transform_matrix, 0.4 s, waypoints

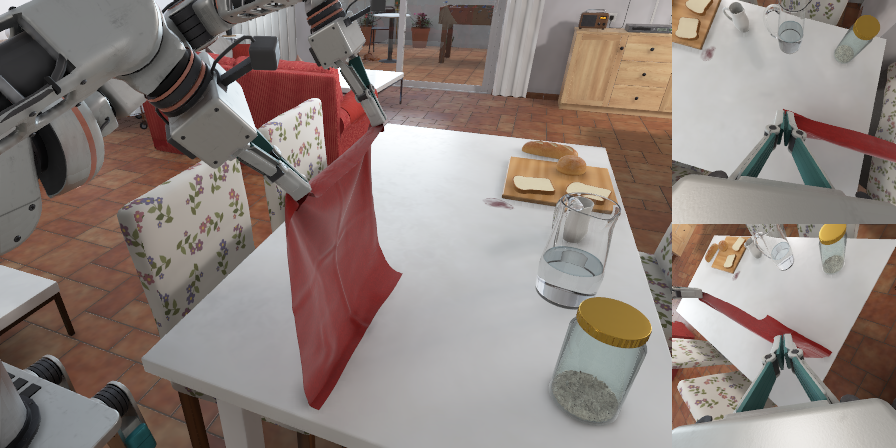R 629 215 1108, 32 58 -75, 63 -72 -29, 2. L 629 546 1108, 46 13 -88, 9 -99 -9, 1. Camera 876 -242 1341, -34 80 -49, 92 38 -1
right matrix: 0.709 0.630 0.316 0.629 0.378 -0.719 0.584 0.215 0.595 -0.295 -0.748 1.108; gripper: 0.002
left matrix: 0.881 0.095 0.464 0.629 0.040 -0.991 0.127 0.546 0.472 -0.093 -0.877 1.108; gripper: 0.001

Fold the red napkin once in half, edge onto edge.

right matrix: 0.783 0.607 0.138 0.561 0.445 -0.701 0.558 0.216 0.435 -0.375 -0.819 1.047; gripper: 0.000
left matrix: 0.951 0.097 0.293 0.561 0.033 -0.976 0.215 0.544 0.307 -0.195 -0.932 1.046; gripper: 0.000
